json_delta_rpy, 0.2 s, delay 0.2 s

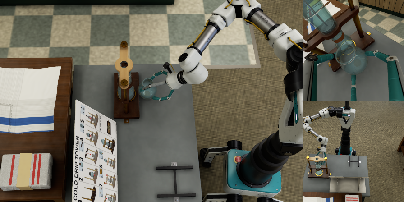R 615 -222 77, 70 -3 -72, -64 -48 -60, 85, tips 0 -48 199, 42 25 199, -43 25 199. Camera 561 590 1614, 2 -44 -90, -99 -10 3

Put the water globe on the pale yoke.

{"arm": {"position": {"x": -0.6, "y": -10.6, "z": 44.3}, "grip": 0.40}}
